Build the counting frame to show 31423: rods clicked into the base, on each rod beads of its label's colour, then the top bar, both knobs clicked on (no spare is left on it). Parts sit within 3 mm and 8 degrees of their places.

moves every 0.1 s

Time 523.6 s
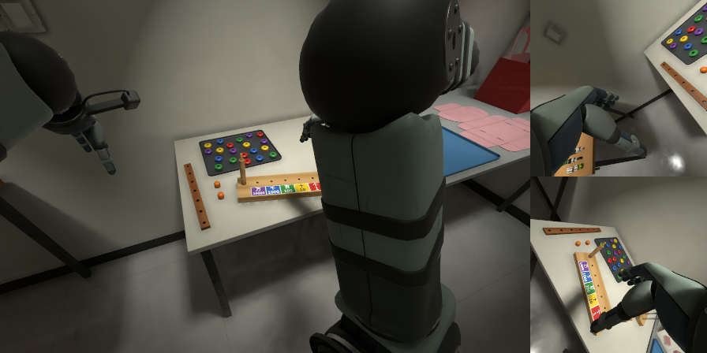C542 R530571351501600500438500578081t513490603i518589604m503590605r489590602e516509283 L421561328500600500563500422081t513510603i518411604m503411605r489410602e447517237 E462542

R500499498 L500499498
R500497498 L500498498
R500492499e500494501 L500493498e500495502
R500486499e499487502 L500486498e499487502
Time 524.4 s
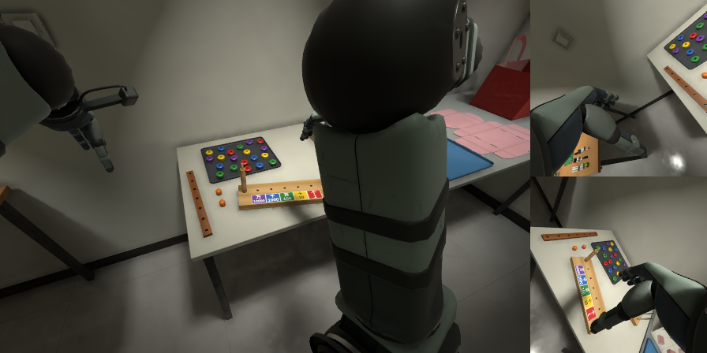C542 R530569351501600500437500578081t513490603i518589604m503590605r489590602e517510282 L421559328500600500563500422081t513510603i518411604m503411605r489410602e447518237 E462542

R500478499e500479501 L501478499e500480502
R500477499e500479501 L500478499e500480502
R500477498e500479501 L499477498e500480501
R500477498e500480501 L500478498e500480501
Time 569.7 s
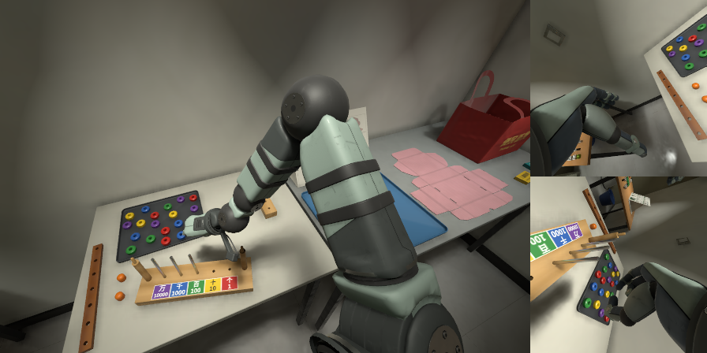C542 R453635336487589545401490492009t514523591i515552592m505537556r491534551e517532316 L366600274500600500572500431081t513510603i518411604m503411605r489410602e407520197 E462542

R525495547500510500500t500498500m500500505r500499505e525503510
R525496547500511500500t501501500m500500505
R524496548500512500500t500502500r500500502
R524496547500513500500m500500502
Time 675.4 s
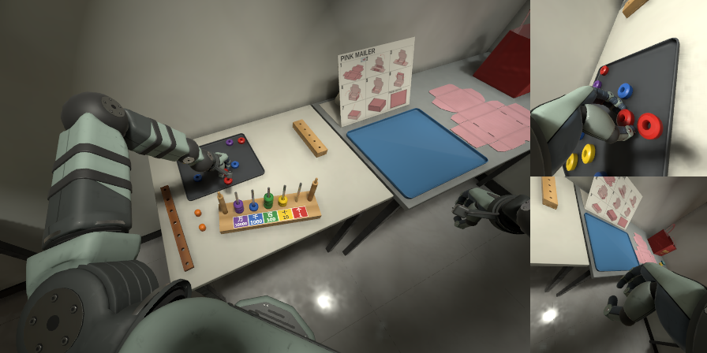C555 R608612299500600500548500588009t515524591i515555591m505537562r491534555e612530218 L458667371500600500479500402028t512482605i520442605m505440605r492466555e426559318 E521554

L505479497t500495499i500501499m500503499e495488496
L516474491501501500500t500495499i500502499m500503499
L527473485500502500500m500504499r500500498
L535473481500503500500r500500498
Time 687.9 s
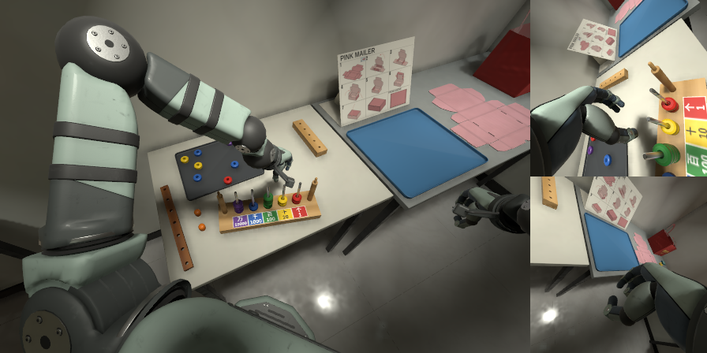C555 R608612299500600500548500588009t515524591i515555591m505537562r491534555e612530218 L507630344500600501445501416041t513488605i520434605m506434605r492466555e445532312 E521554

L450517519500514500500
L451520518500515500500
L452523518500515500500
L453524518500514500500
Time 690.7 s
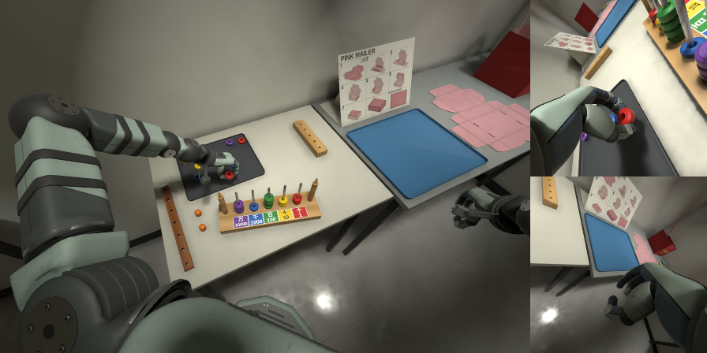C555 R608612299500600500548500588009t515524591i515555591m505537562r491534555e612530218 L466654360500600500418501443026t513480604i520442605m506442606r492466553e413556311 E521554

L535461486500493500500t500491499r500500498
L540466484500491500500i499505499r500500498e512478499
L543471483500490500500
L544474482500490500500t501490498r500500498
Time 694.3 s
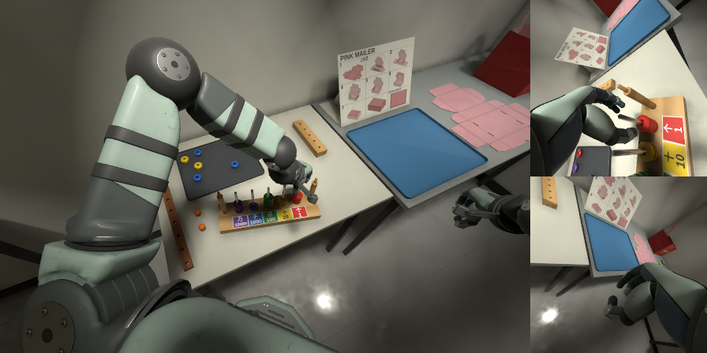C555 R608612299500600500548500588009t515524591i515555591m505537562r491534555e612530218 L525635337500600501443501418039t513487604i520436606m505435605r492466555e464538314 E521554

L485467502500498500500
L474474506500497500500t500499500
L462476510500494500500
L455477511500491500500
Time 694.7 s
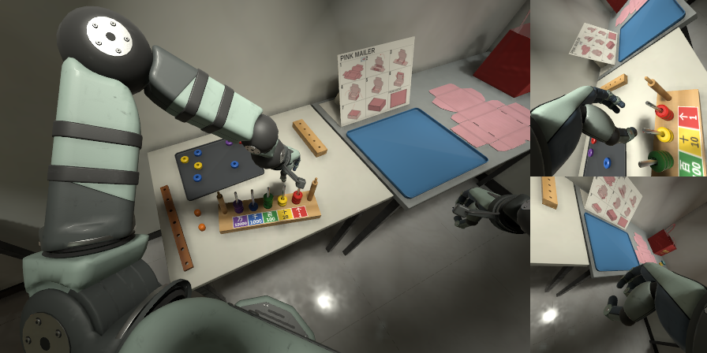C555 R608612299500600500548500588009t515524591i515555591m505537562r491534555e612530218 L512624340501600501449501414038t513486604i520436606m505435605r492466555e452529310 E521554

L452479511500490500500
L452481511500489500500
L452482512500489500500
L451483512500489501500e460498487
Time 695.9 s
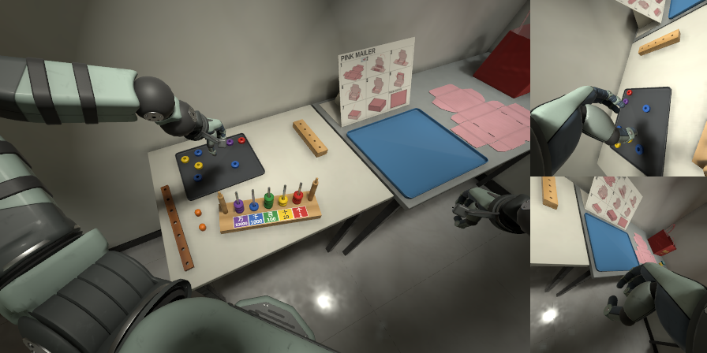C555 R608612299500600500548500588009t515524591i515555591m505537562r491534555e612530218 L464611352501600500478501402038t513486604i520436606m505435605r492466555e409529294 E521554

hold
hold
hold
hold
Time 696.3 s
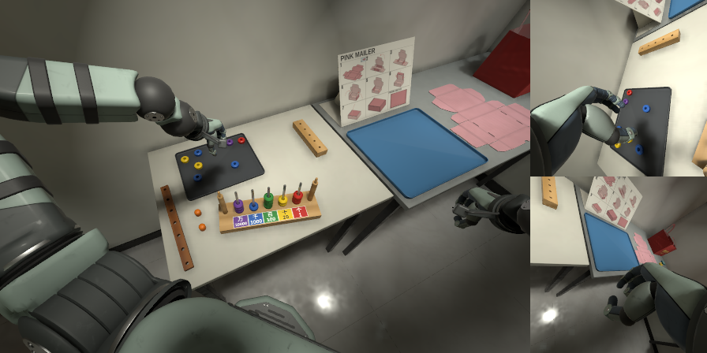C555 R608612299500600500548500588009t515524591i515555591m505537562r491534555e612530218 L464612353501600500478501402038t513486604i520436606m505435605r492466555e409529294 E521554

L499499498
hold
hold
hold
B500500503
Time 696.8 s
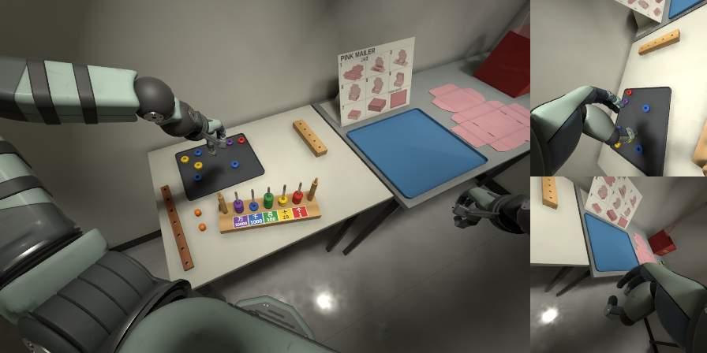C555 R608612299500600500548500588009t515524591i515555591m505537562r491534555e612530218 L464611352501600500478501402038t513486604i520436606m505435605r492466555e409529294 E521554

B499501510
B498501521
B497502533
B497503544
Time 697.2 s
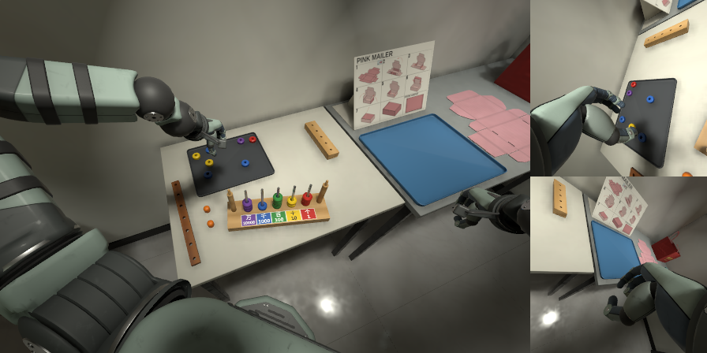C555 R608612299500600500548500588009t515524591i515555591m505537562r491534555e612530216 L464611352500600500478501402038t513486604i520436606m505435605r492466555e410529295 E521554

B496503554
B495503562
B494504568
B494505573
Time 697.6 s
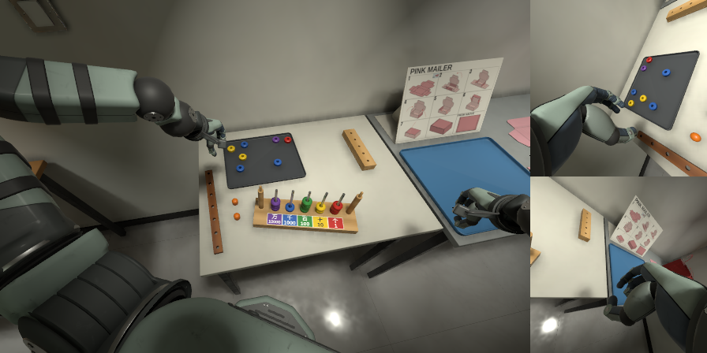C555 R608612299500600500548500588009t515524591i515555591m505537562r491534555e612530215 L464611352501600500478501402038t513486604i520436606m505435605r492466555e411529296 E521554

B494505577
B494504579
B493504579
B494504577
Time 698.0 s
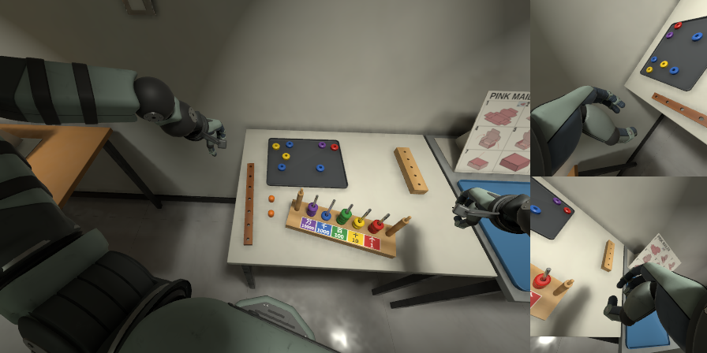C555 R608612299500600500548500588009t515524591i515555591m505537562r491534555e612530215 L464612352501600500478500402038t513486604i520436606m505435605r492466555e411529296 E521554

B494504573
B494504569
B495504562
B496503553
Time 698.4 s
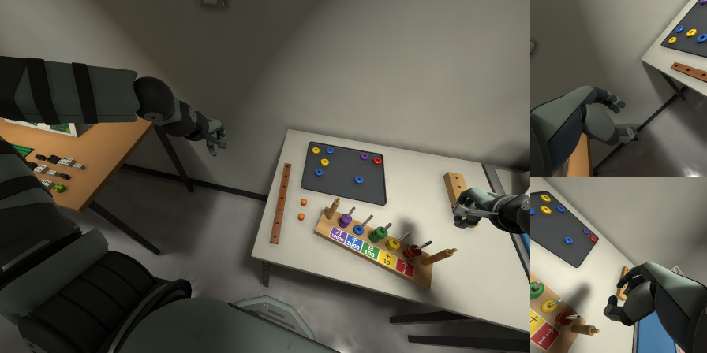C555 R608611299500600500548500588009t515524591i515555591m505537562r491534555e613530216 L464611352501600500478501402038t513486604i520436606m505435605r492466555e411529295 E521554

B497503543
B497502532
B498501522
B499500510
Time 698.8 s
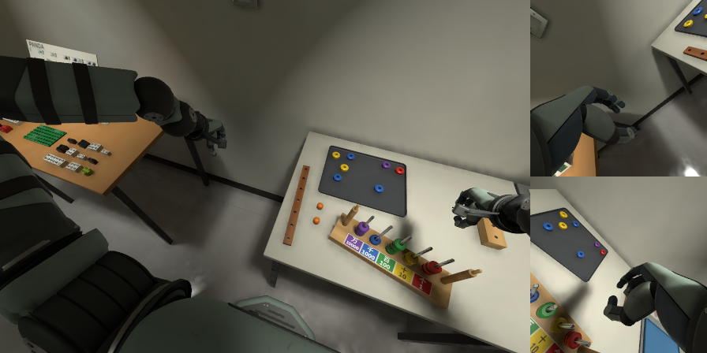C555 R608612299500600500548500588009t515524591i515555591m505537562r491534555e612530218 L464612352501600500478501402038t513486604i520436606m505435605r492466555e409529294 E521554

hold
hold
Ri499500501 B500500500
Rt500496505i499506507m499500507
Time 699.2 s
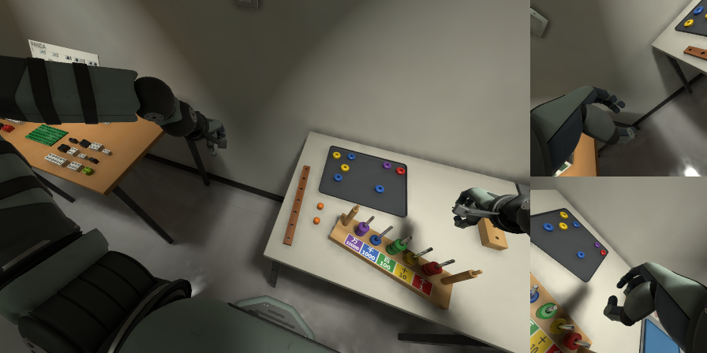C555 R608612299500600500548500588010t515524591i514555592m505537562r491534555e612530218 L464611352501600500478501402038t513486604i520436606m505435605r492466555e409529294 E521554

Rt500485513i501518514m499506524
Rt501472513i502527512m498528539
Rt499472507i504523505m501548534
Rt498481500m501540518
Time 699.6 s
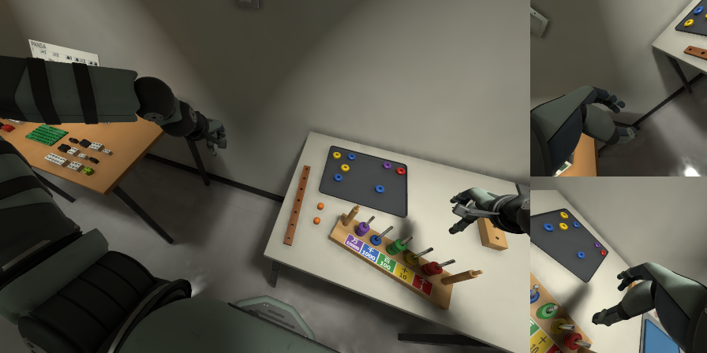C555 R608612299500600500548500588071t514495605i517585606m504571605r491534555e612530218 L464611352501600500478501402038t513486604i520436606m505435605r492466555e409529294 E521554

Rt498491498i504506498m501526502
Rm501512499
hold
R495500501500499500500t500503501i500499500m500495500
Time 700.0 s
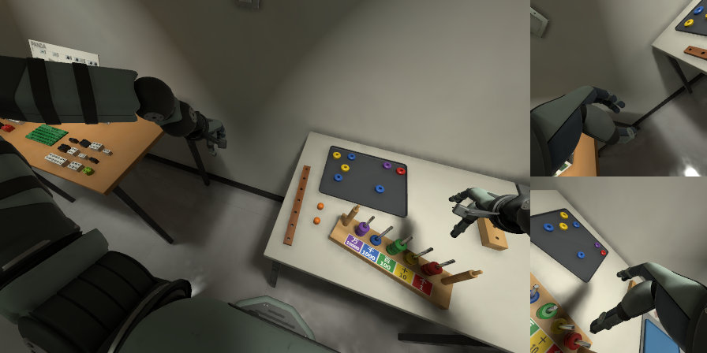C555 R608612299500600500548500588081t513490603i520585605m506589605r491534555e612530218 L464611352501600500478501402038t513486604i520436606m505435605r492466555e409529294 E521554

R486500506500496500500t500507501i500496500m500490500
R478502510500492500500t500510501i500493500m500488500
R476505511500487500500t499511500i500494499m500489500
R478506510500482500500t499510500m500489500
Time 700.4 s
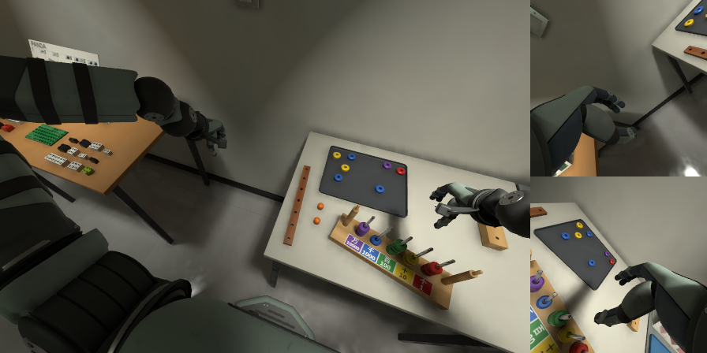C555 R600613304500600500534500594061t513502605i519576606m505574605r491534555e611529223 L464612352501600500478501402038t513486604i520436606m505435605r492466555e409529294 E521554

R481507508501481500500t500511500i500495499m500493500
R484507507501481500500t500505500i501493500m500495500
R485506507500481500500t500504500i501491500m500496500
R485506507500481500500t500504500i500496500
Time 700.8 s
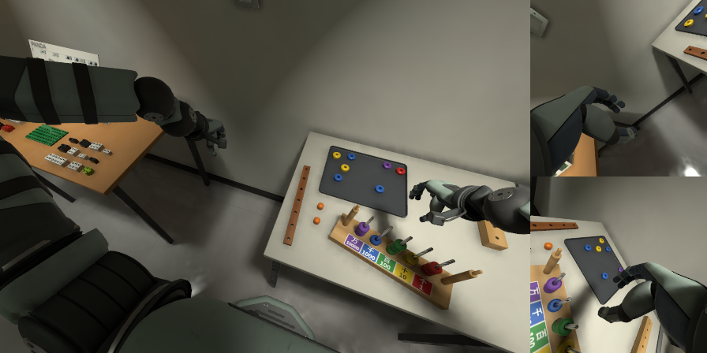C555 R592616307500600500506500600046t513509605i520568606m505567605r491534555e612532225 L464611352501600500478501402038t513486604i520436606m505435605r492466555e409529294 E521554

R485506507500480500500t500504500i500497500
R486506506501480500500m500498500
R487506505501481500500t500499500m500499500
R488506505500482501500t500501500m500501500
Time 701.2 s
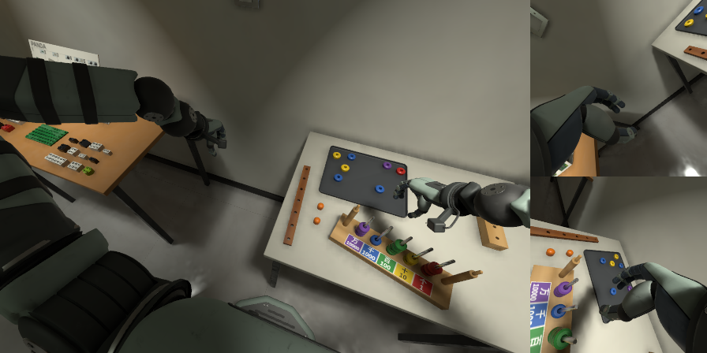C555 R586619310500600500477500597042t513512605i520566606m505565605r491534555e613535228 L464611352501600500478501402038t513486604i520436606m505435605r492466555e409529294 E521554

R488506506500481500500m500501500
R487506506500481500500
R487506505500481500500e500508514
R487506505500481500500e499508515
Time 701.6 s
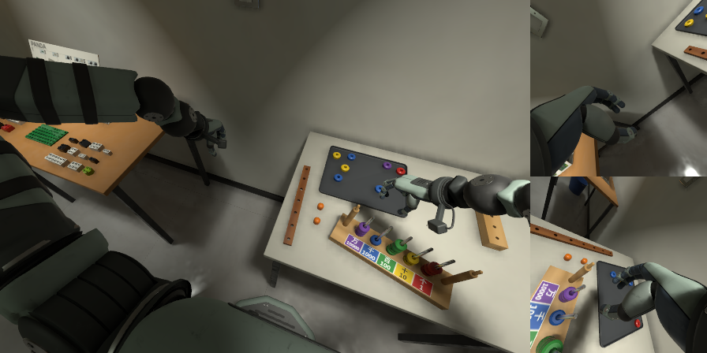C555 R581622313500600500450501587041t513513605i520566606m505566605r491534555e613537234 L464612352501600500478501402038t513486604i520436606m505435605r492466555e409529294 E521554

R487506506501481501500e496506518
R487506506501481500500e494504519
R487507505500481500500
R486508506500481500500
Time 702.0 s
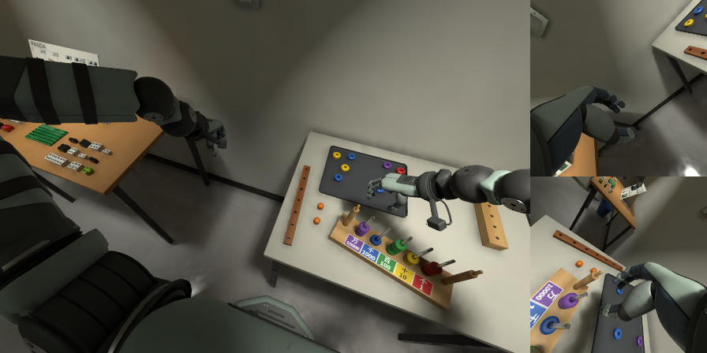C555 R575625316500600500427500569041t513513605i520566606m505566605r491534555e610539241 L464611352501600500478501402038t513486604i520436606m505435605r492466555e409529293 E521554

R486508507500481500500
R485508507500481500500
R483508507500481500500
R481510509501482500500
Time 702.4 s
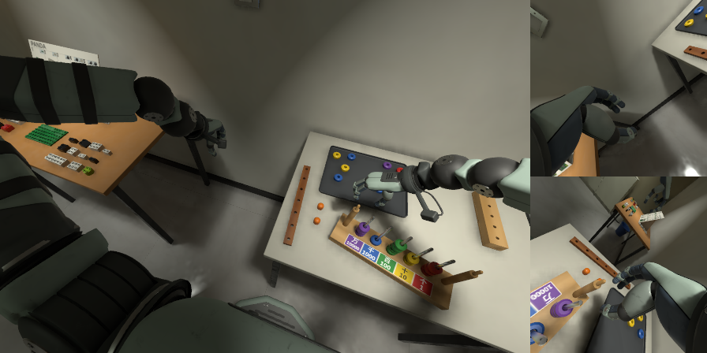C555 R568629319500600500411500545041t513513605i520566606m505566605r491534555e605541251 L464611352501600500478501402038t513486604i520436606m505435605r492466555e409529293 E521554

R477513511500483500500
R471517514500487500500
R463521518500493500500
R459525520
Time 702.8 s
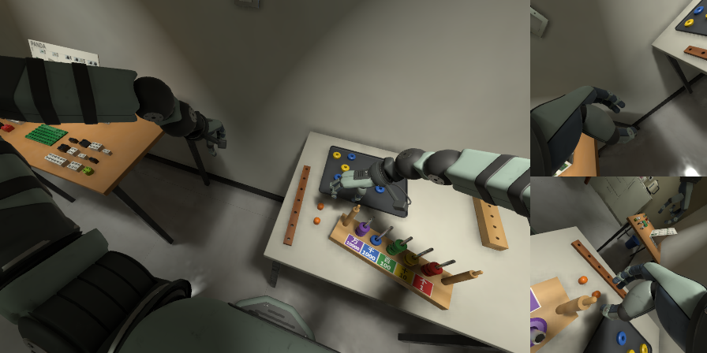C555 R554638326500600499405500530041t513513605i520566606m505566605r491534555e597547264 L464611352501600500478501402038t513486604i520436606m505435605r492466555e409529293 E521554

R457527521
R457528521
R458528521
R463528518
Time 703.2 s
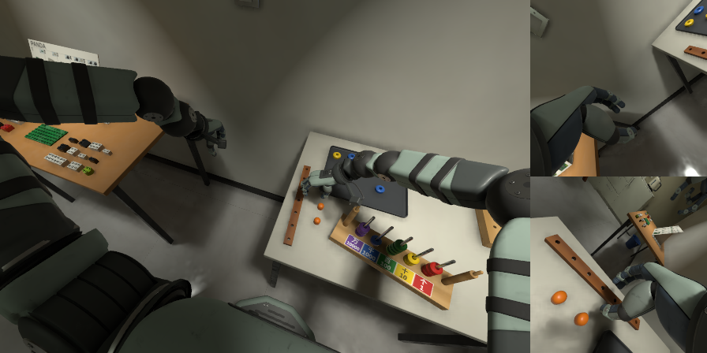C555 R536650336500600499405500530041t513513605i520566606m505566605r491534555e584558276 L464611352501600500478501402038t513486604i520436606m505435605r492466555e409529293 E521554

R471526514
R481521509
R491510503
hold
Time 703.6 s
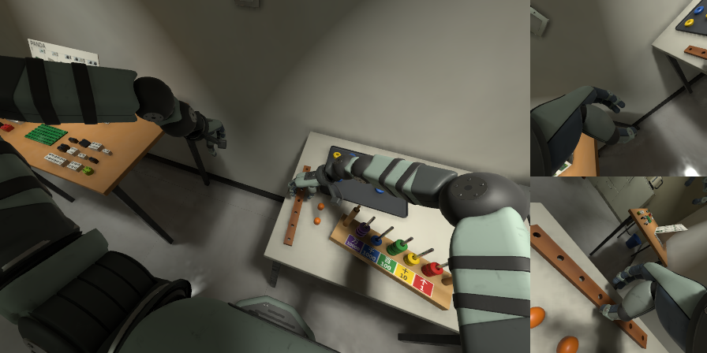C555 R529657339500600499405500530041t513513605i520566606m505566605r491534555e576567281 L464611352501600500478501402038t513486604i520436606m505435605r492466555e409529293 E521554

R501499498
hold
R500503499
R499512499500499500500
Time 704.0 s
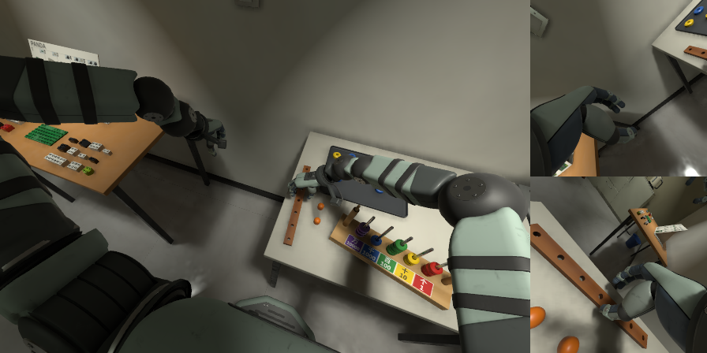C555 R528658339500600500405500530041t513513605i520566606m505566605r491534555e576567281 L464611352501600500478501402038t513486604i520436606m505435605r492466555e409529293 E521554

R499520498500498500500
R500521499
R501517499t500503500i500496500m500497500
R501510498t500505500i500494500m500495500
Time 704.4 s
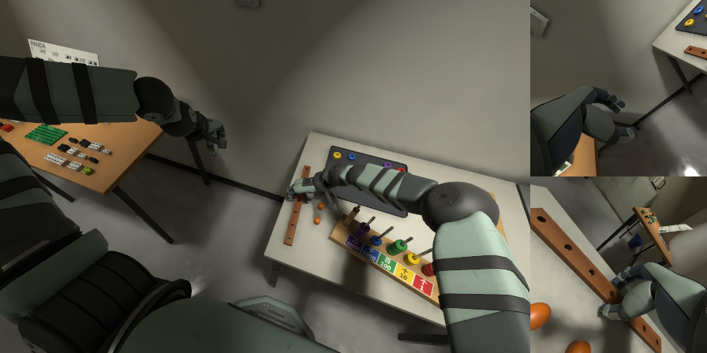C555 R528667339500600499404500529038t513514605i520564606m505564605r491534555e573574282 L464611352501600500478500402038t513486604i520436606m505435605r492466555e409529293 E521554

R500504498t500505500i500494500m500495500
R500501499t500504500i500493500m500495500
Rt500504500i500493500m500495500
Rt500504500i500498500m500495500
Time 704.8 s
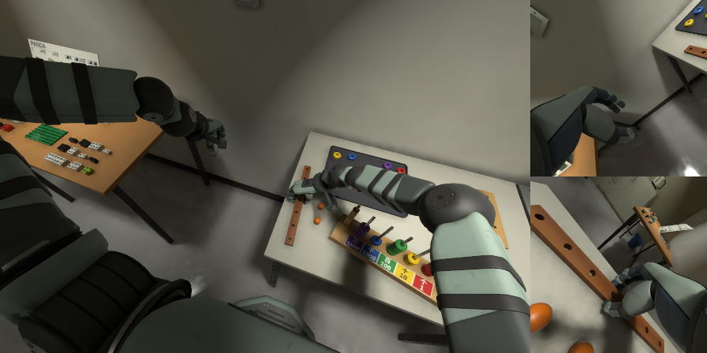C555 R528667339500600500404500529026t513519605i520557606m505558605r491534555e573575282 L464611352501600500478501402038t513486604i520436606m505435605r492466555e409529293 E521554

Rt500500499m500495500
R501495499t500503499i499496499m500499499
R501483499t501510498i499492498m500496498r500500499e506491498
R503470497t501517496i499490497m500494497r500500497
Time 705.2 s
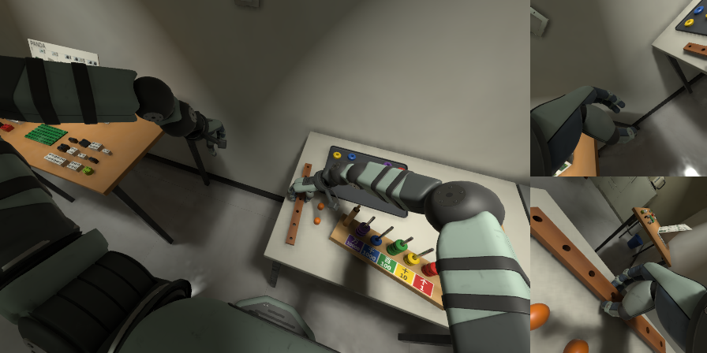C555 R528663339500600500404500529024t513519604i520555606m506556605r491534555e574573282 L464611352501600500478500402038t513486604i520436606m505435605r492466555e409529293 E521554

R508458493t501519495i499490497m499493497
R515452488r500500498
R523453483r500500498
R529457478t503517496m500493498r500500498
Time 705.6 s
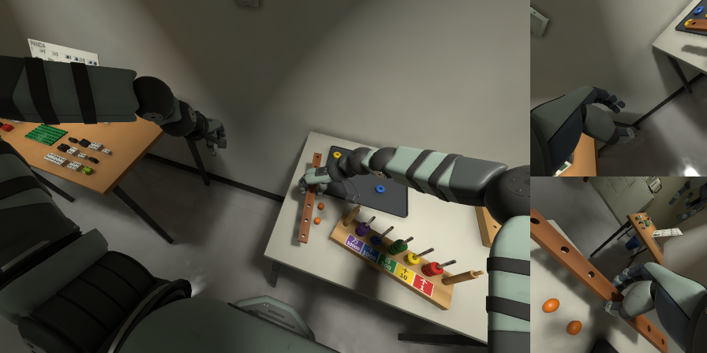C555 R536644334500600500404500529023t512520604i520555605m505556605r491534552e583557277 L464611352501600500478501402038t513486604i520436606m505435605r492466555e409529293 E521554

R533462475r500500498
R535466474
R536470473500501500500r500501498
R534474475500505500500e527481467
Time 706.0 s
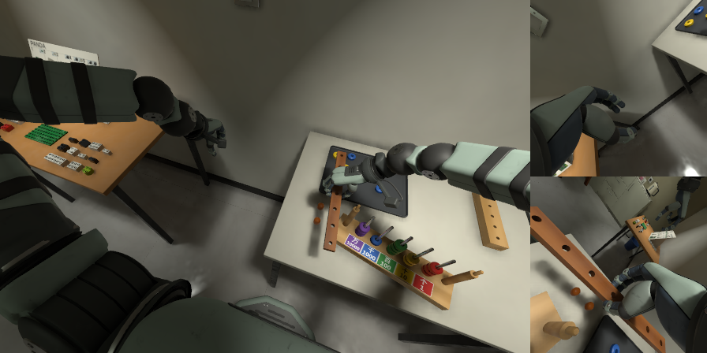C555 R551630323500600500405500531023t513520604i520555605m505556605r491535549e595543264 L464611352501600500478500402038t513486604i520436606m505435605r492466555e409529293 E521554

R528481480500512500500
R521487485500517501500t502518495r500501498
R517490487499519500500
R514491488499519500500
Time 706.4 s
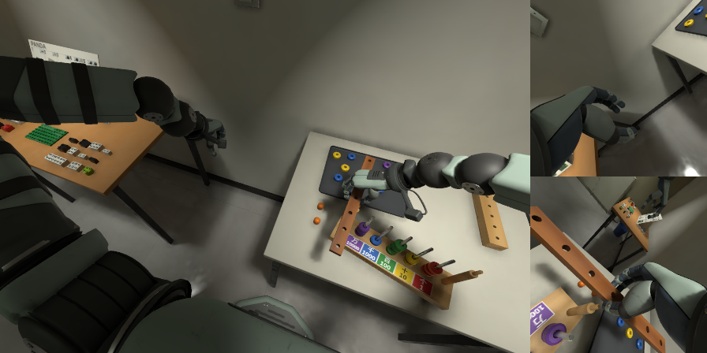C555 R560625318500600500415500553023t513520604i520555605m505556605r491536547e604538252 L464611352501600500478501402038t513486604i520436606m505435605r492466555e408529293 E521554

R513492489500519500500
R513493490500519500500
R513493490500519500500
R512494491500519500500
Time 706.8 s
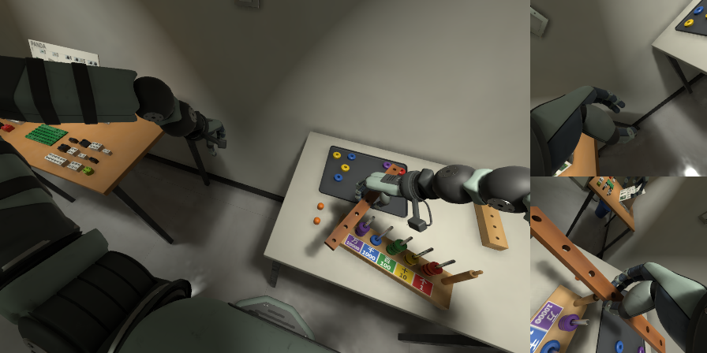C555 R566622314500600500434500575023t513520604i520555605m505556605r491536547e608536243 L464611352501600500478501402038t513486604i520436606m505435605r492466555e409529293 E521554

R511495491500518500500
R511495491500518500500
R511495490500519500500
R511495490500519500500
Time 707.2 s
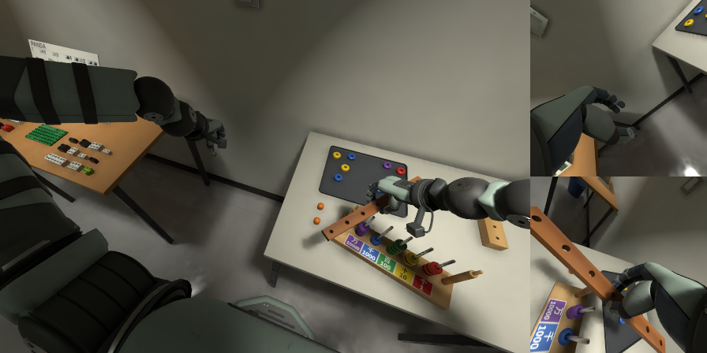C555 R570620310500600500457500590023t513520604i520555605m505556605r491536547e610534236 L464611352501600500478501402038t513486604i520436606m505435605r492466555e409529293 E521554

R511495491500518500500
R511495491499518500500
R511496491499519500500e501497493
R512496491500519499500e500497495
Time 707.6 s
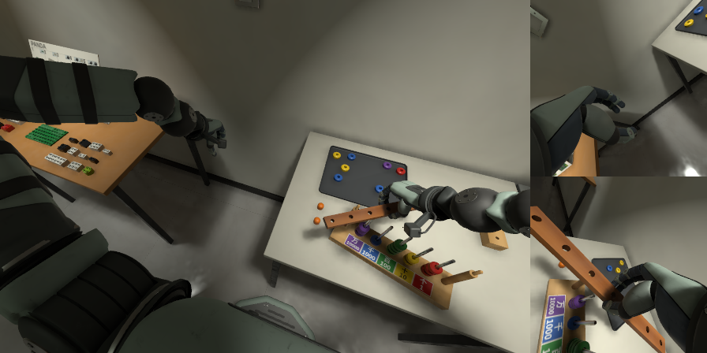C555 R576619307500600500484500599023t513520604i520555605m505556605r491536547e611532231 L464611352501600500478501402038t513486604i520436606m505435605r492466555e409529294 E521554

R512497491500519499500e497494497
R512497490500519500500e495492498
R511497490500518500500
R512497490500518500500
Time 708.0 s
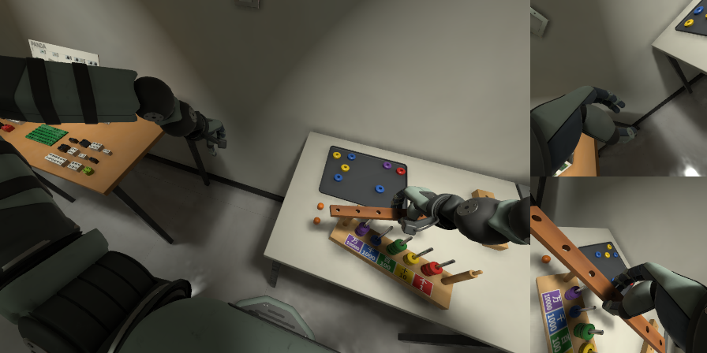C555 R581618303500600500512500599023t513520604i520555605m505556605r491536547e609529230 L464611352501600500478501402038t513486604i520436606m505435605r492466555e409529294 E521554

R513499490500519500500
R514500489500519500500
R514501488500519500500
R515502488500519500500
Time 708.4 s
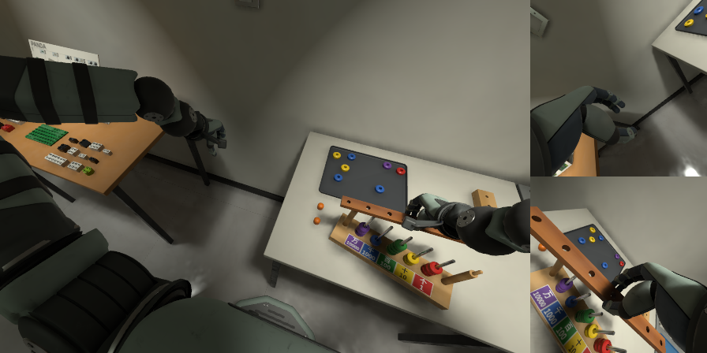C555 R587618299500600500540500592023t513520604i520555605m505556605r491536547e606526230 L464611352501600500478501402038t513486604i520436606m505435605r492466555e409529294 E521554

R517506487500519499500
R516511487499516500500
R513517490499511500500
R509518493500506500500
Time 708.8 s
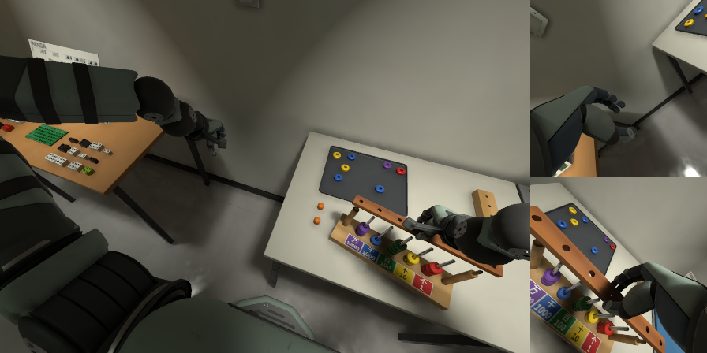C555 R594624294500600500558500582023t513520604i520555605m505556605r491536547e605526234 L464611352501600500478501402038t513486604i520436606m505435605r492466555e409529294 E521554

R504511496
hold
hold
hold
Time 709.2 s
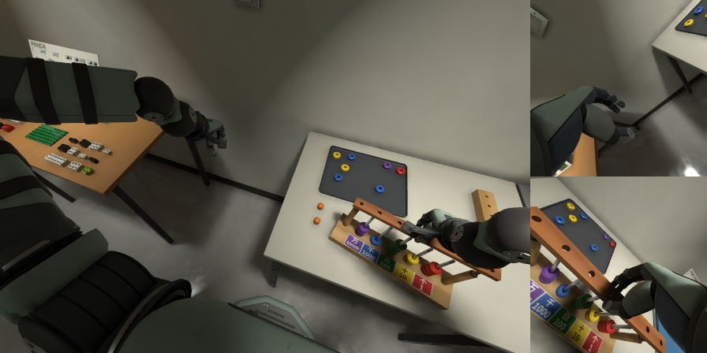C555 R594625294500600500558500581023t513520604i520555605m505556605r491536547e606527235 L464611352501600500478501402038t513486604i520436606m505435605r492466555e409529294 E521554

hold
hold
R499499500
hold
hold
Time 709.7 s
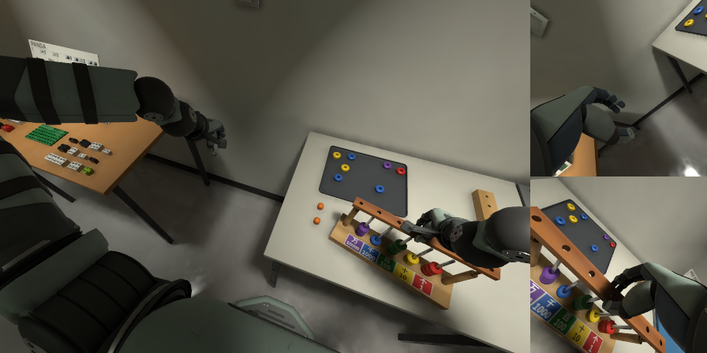C555 R594625294500600500558500581023t513520604i520555605m505556605r491536547e605527235 L464611352501600500478501402038t513486604i520436606m505435605r492466555e409529294 E521554

hold
R500500499
R501502500501501500500
R501504501501502501500
R501505500
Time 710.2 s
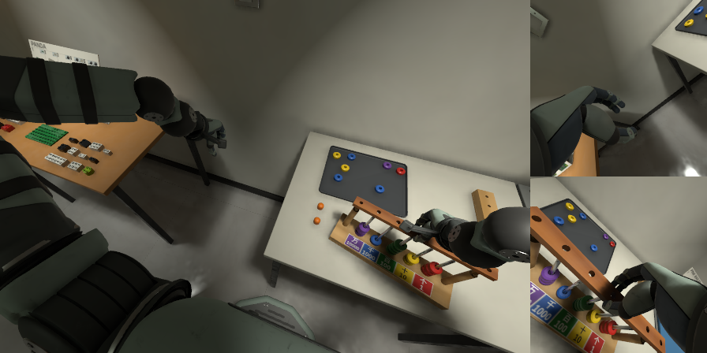C555 R594627295499600501560500580023t513520604i520555605m505556605r491536547e605528236 L464611352501600500478501402038t513486604i520436606m505435605r492466555e409529294 E521554

R501504500
R501504500
R500504499
R500505499
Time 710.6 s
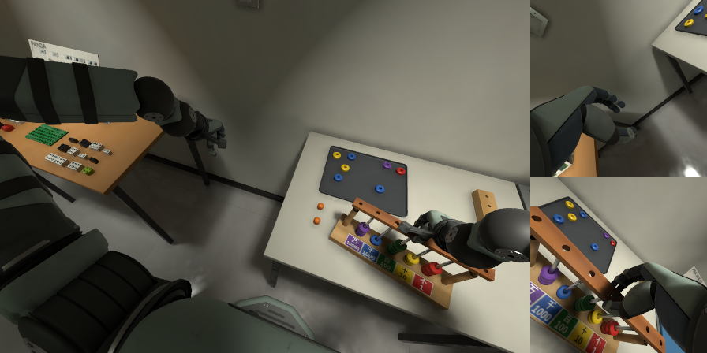C555 R594629295499600501560500580023t513520604i520555605m505556605r491536547e606529238 L464611352501600500478501402038t513486604i520436606m505435605r492466555e409529294 E521554

R500505499
R500504499
R500504499
R500505499
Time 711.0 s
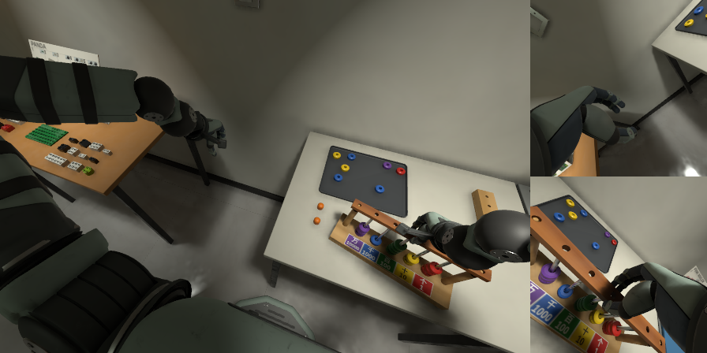C555 R594631295499600501560500580023t513520604i520555605m505556605r491536547e606531239 L464611352501600500478501402038t513486604i520436606m505435605r492466555e409529294 E521554

R500505499
R500504499
R499504498
R499504498
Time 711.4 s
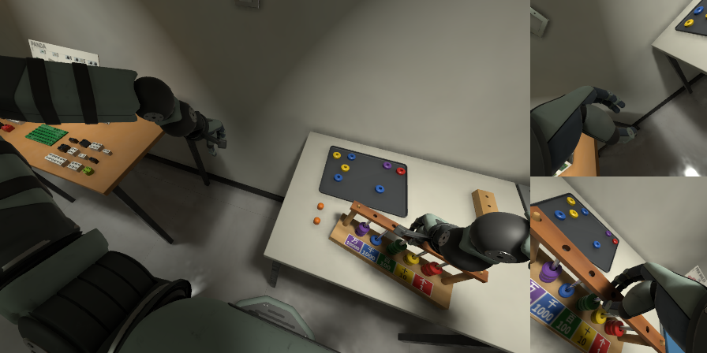C555 R594633295499600501560500580023t513520604i520555605m505556605r491536547e607532240 L464611352501600500478501402038t513486604i520436606m505435605r492466555e409529294 E521554

R500504499
hold
R500500499
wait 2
Rt502511498i499494499m500496499
R500498499t500502500i500499500m500499500
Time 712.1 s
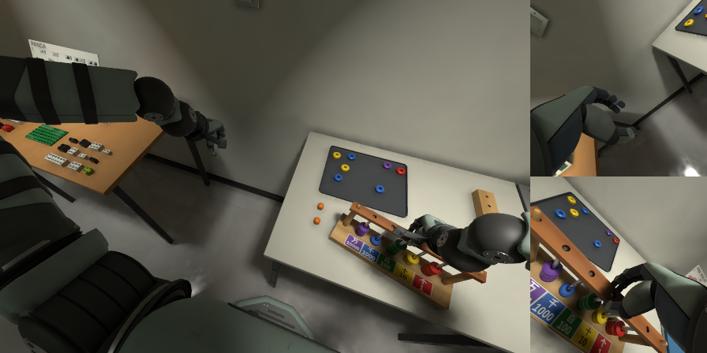C555 R594634295499600501560500580024t513520604i520555606m505556605r491536547e607533241 L464611352501600500478501402038t513486604i520436606m505435605r492466555e409529294 E521554

Rt500499500i500501500m500501500
hold
Rt500500499i500501500m500501500
Rt500499500i500501500m500501500
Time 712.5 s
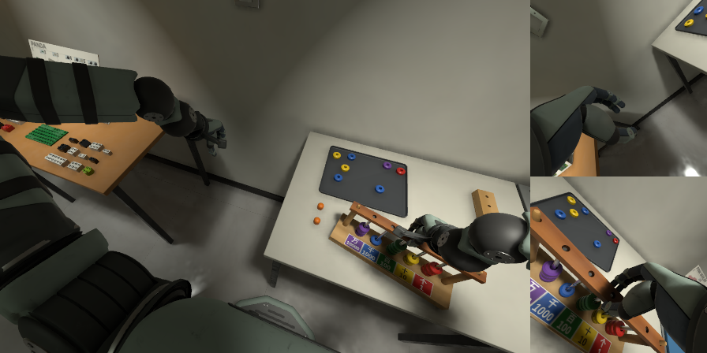C555 R594634295499600501560500580027t513518604i520557606m506558605r491536547e607533241 L464611352501600500478501402038t513486604i520436606m505435605r492466555e409529294 E521554

Rt500496500i500504500m500504500
Rt500493500i500508500m500507500r500499503
Rt500495500m500507500r500499504
Rt500498500r500499504
